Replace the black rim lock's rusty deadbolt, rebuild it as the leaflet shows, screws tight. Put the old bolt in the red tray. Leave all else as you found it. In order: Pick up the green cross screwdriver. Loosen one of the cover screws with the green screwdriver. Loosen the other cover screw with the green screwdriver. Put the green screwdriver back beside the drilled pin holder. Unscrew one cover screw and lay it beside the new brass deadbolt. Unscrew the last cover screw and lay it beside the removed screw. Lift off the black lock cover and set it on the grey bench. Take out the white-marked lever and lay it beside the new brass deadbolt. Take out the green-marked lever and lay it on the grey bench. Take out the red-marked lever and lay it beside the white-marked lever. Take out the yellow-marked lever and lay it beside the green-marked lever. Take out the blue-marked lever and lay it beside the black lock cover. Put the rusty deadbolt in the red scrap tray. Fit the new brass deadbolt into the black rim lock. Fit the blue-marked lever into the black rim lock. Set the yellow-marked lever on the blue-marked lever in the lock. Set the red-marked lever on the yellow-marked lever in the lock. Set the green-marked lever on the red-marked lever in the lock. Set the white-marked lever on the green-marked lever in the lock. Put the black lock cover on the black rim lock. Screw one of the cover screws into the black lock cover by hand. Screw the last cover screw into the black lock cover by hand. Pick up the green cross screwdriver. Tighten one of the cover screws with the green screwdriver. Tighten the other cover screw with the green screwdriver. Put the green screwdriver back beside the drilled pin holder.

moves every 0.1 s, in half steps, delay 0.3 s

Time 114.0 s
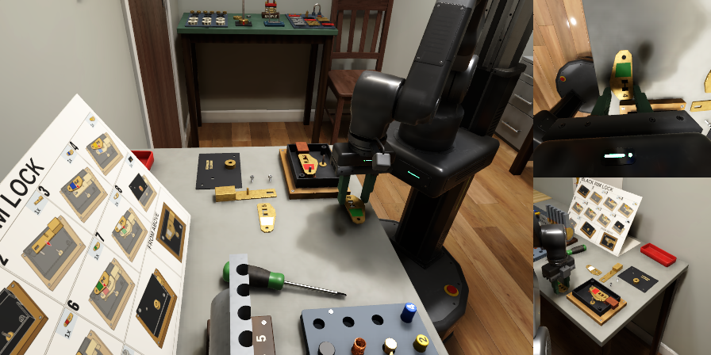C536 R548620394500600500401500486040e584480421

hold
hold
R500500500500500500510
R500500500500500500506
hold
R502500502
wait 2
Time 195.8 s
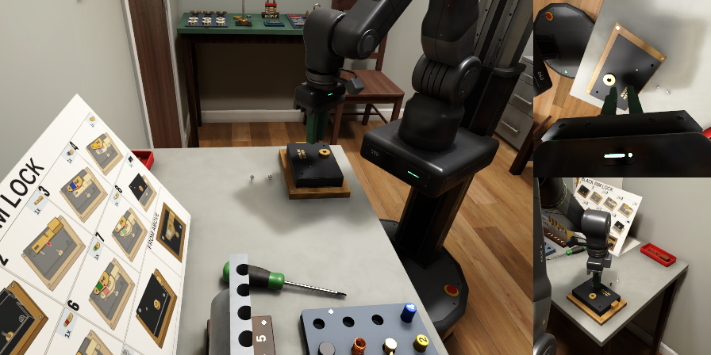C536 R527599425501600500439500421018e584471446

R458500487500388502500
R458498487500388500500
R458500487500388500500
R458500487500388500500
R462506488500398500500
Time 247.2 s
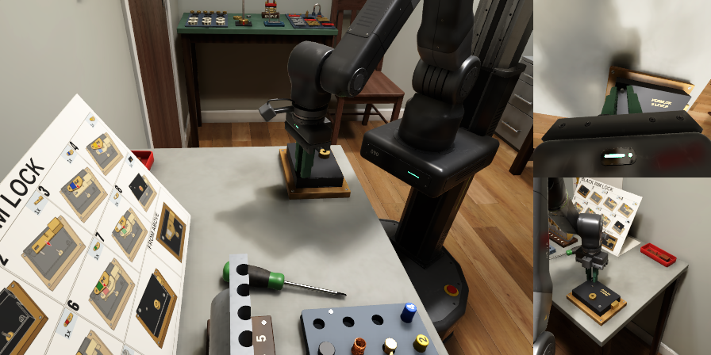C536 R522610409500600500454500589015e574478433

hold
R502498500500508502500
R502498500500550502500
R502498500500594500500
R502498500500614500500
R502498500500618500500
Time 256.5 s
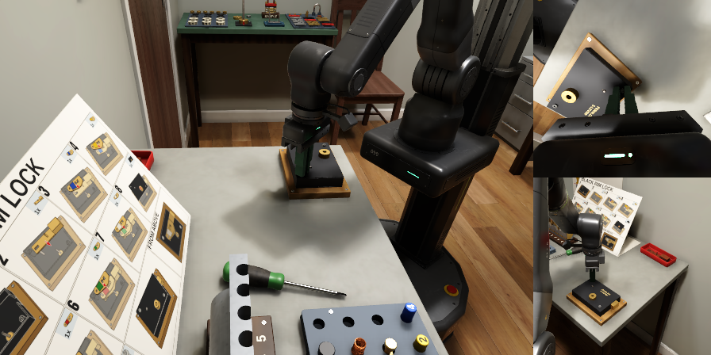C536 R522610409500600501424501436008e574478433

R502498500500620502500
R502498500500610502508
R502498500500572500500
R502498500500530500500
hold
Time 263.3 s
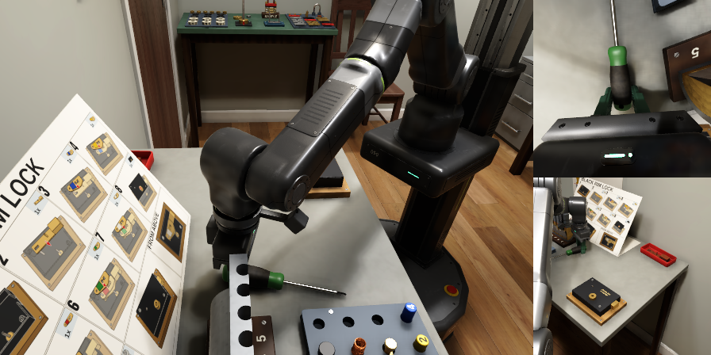C536 R491622346500600500483500402033e554516396

R502464502
R502440502
R502422502
R502416502500498500500
R504420503500496500500
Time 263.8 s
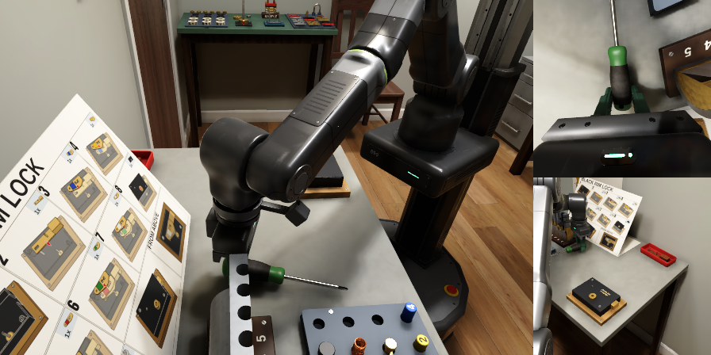C536 R492614346500600500483500402033e556513398

R507426505498492502500
R513432508495486503500
R519440509495480503500
R522446512495476505500
R532452515492464509500
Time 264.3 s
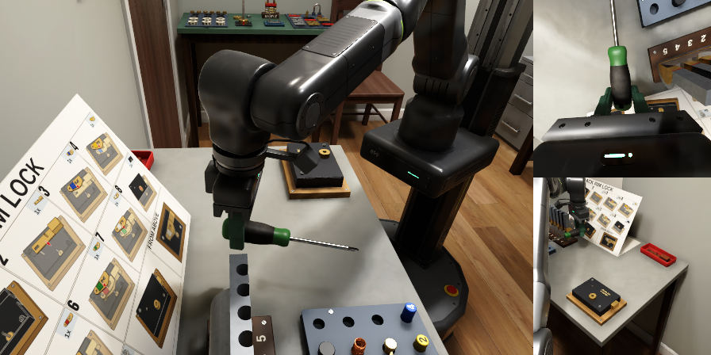C536 R493594347498600498489498401033e561502404

R543456521488450512500
R562468531483430517500
R577482537478414521500
R587490539478404523500
R589494539478402525500
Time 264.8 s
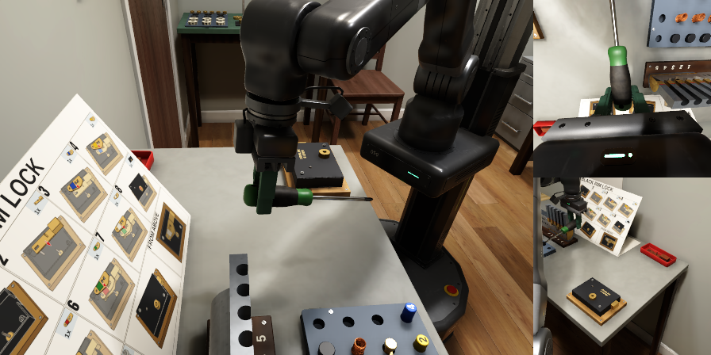C536 R503582351491599486532489406033e573487416

R589496539478404523500
R585496538480410521500
R576498533483420519500
R566504529483430517500
R547522522488448512500
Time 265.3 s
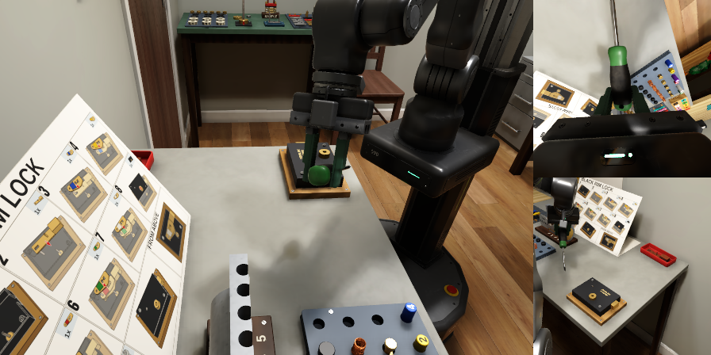C536 R527581362495590457595491469033e588473435

R528542513495468507500
R515548507497484504500
R506540503
R502522502
R500508502
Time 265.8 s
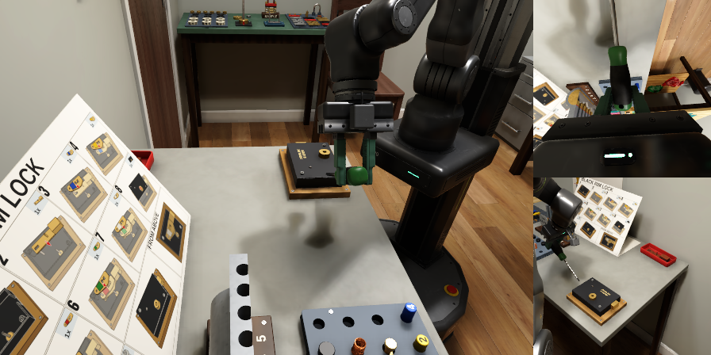C536 R538588366505585448599500510033e588472438

hold
hold
R499490516504500501500
R497480532510500502500
R496464548520500501500
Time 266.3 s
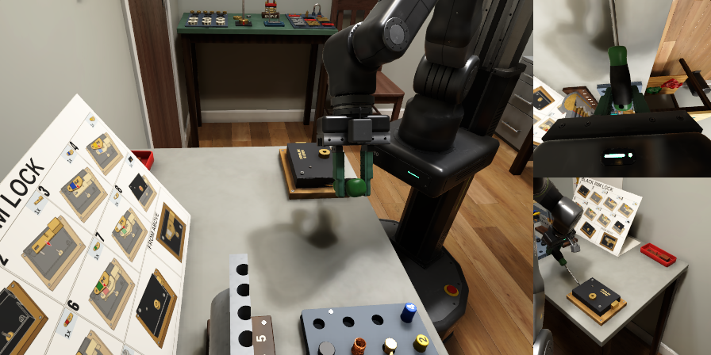C536 R538592366505585448599500510033e586473436

R496454558528500503500
R495450566530500503500
R494456570532500503500
R491464576532500503500
R493470580532500503500
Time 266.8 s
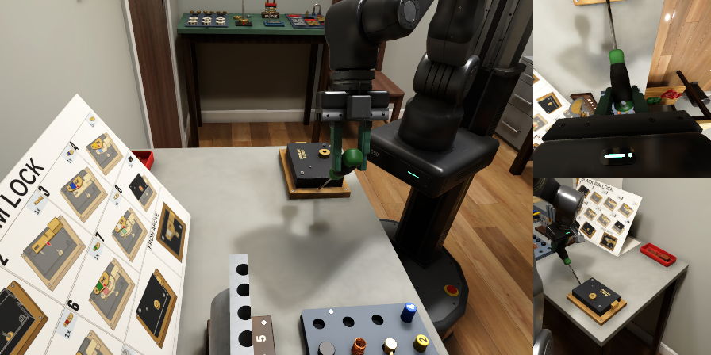C536 R537582379504594465599500511032e593469444

R492478584532500503500
R493488580532500503504
R496498560524500504500
R498504538516500503500
R499512518
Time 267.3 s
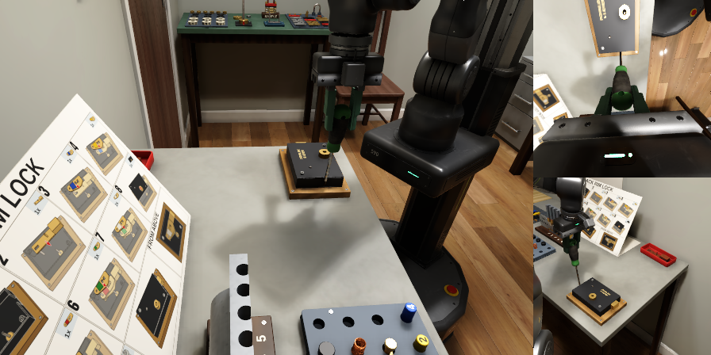C536 R535575400501600493599500510032e597467450

R501518506
R502512502
hold
hold
hold
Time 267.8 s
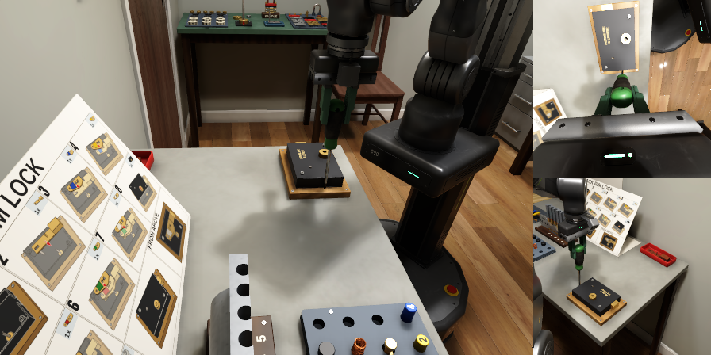C536 R534577405500600500599500510032e597467450

hold
R500494500500500500490
R500476500
R500450500500498500500
R500436500500494500500
R496446501500478500500
R489466504500460500500
R483482505500438500500
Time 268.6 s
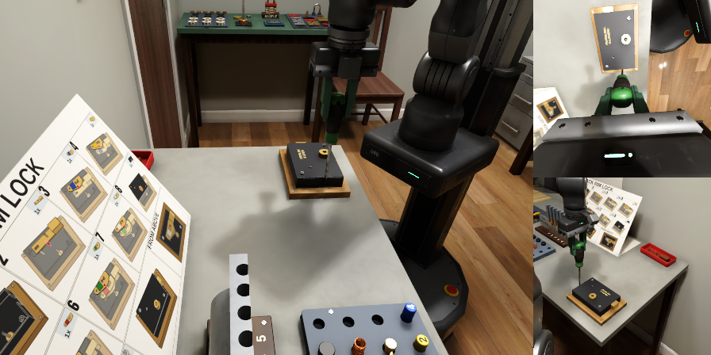C536 R534570405500600500599500511031e600467454

R479494505500420500500
R475500506500408500500
R472500508500402500500
R473500506500402500500
R475498506500408500500
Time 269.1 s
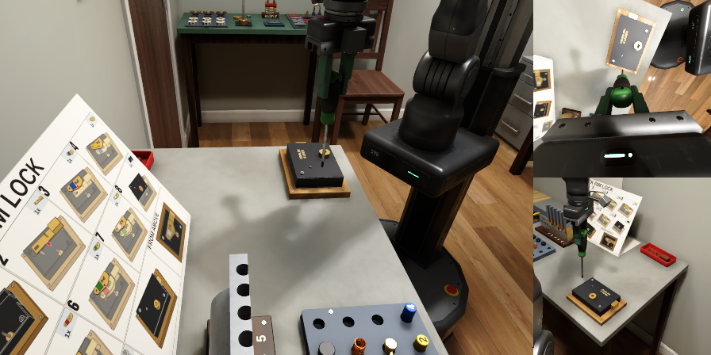C536 R530564406500600500579500561031e599467453

R479498507500420500500
R483498505500436500500
R489500504500454500500
R493500503500470500500
hold
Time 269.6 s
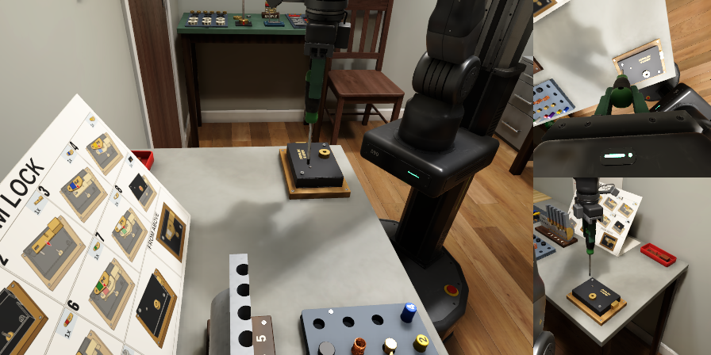C536 R523564408500600500508500600031e595468451

R500498500500496500500
R502498500
hold
hold
hold
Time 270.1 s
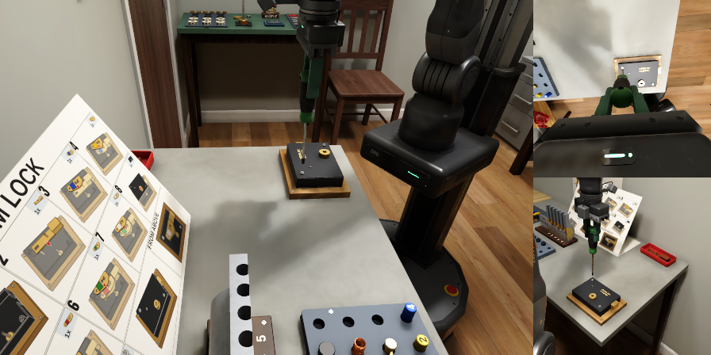C536 R521564408501600501489499599031e594468451

hold
R502508500498500502500
R502520500
R504522503
R502520502
R502518502
R502516500
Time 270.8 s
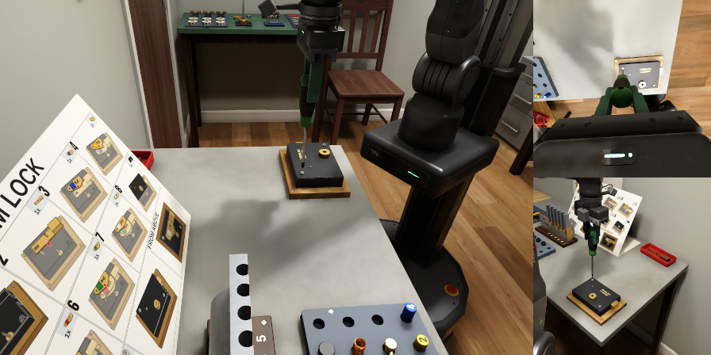C536 R522567408500600500489500599031e594468450

hold
hold
hold
R500506502500548500500
R500506502500594500500
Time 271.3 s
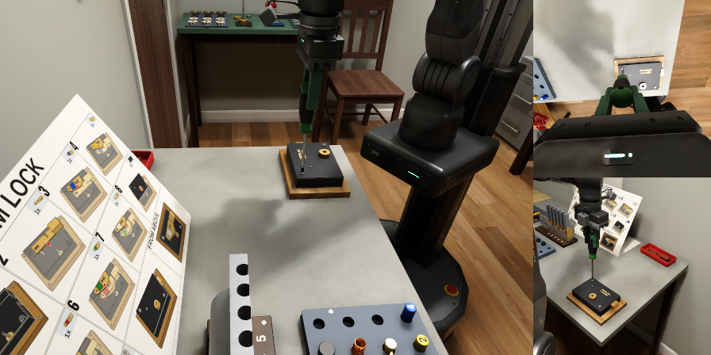C536 R522570408500600500489500599031e593468449

R500506502500610500500
R500506502500612500500
R499506504500612500500
R501506504500612500500
R502506502500612500500
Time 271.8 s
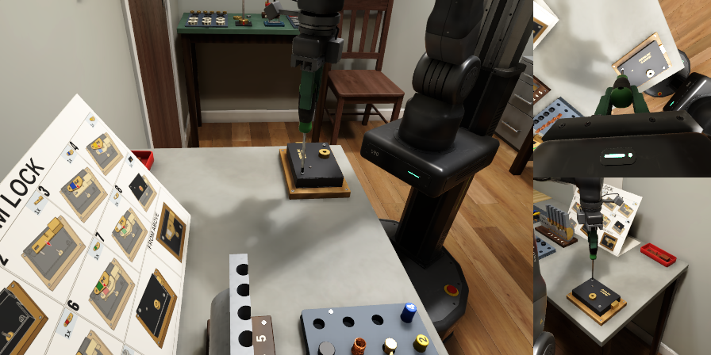C536 R521570408500600500560500580031e593468449

R502506502500612500500
R502506502500612500500
R504506503500612500500
R504506503502612500500
R504506501502608500500
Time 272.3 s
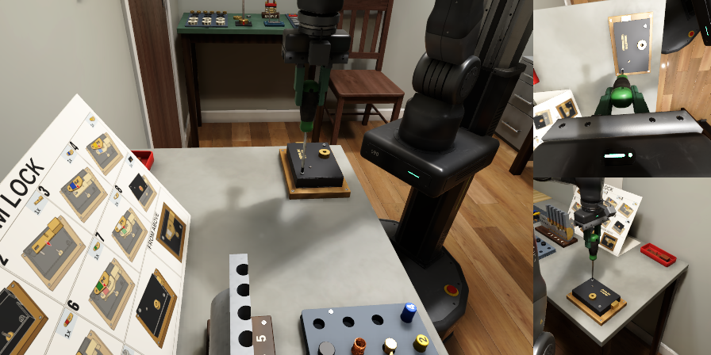C536 R522570409500600500599500488031e593468450

R502506500502592500500
R502506502500576500500
R502506502500568500500
R502506500500566500500
R502506500502566500500
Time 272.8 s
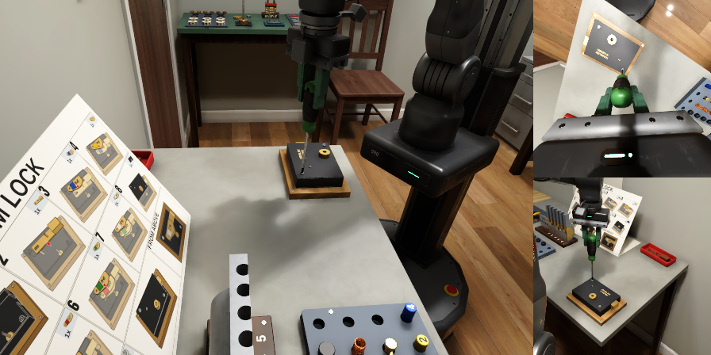C536 R522570409500600500552500414031e593468450

R502506500502566500500
R502504500500564500500
R502504500500564500500
R502504500500566500500
R502504500500566500500
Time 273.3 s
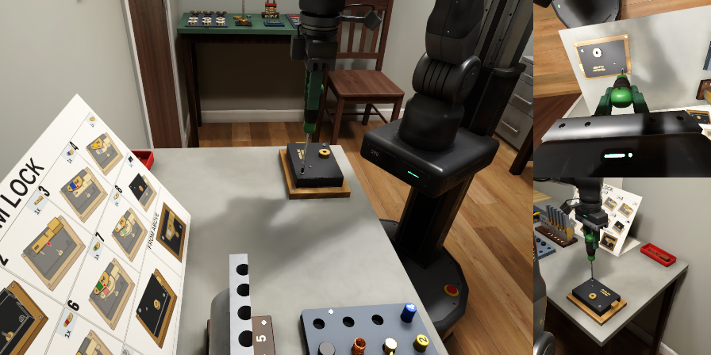C536 R522570409500600500493500400031e593468450

R502504500500566498500
R502504498500566498500
R502504498500566500500
R502504500500564500500
R502504500500550500500
